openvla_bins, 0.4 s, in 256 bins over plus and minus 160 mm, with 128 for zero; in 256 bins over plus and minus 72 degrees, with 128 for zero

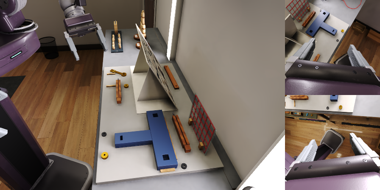R -320 40 388, 27 47 84, 42 73 -54, 94. L -180 -152 620, 39 92 4, -86 38 -34, 94. Base. Camera 602, 1 -77 -64

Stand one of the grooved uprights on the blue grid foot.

128 128 128 128 128 128 255 128 128 128 128 128 128 255 136 154 102
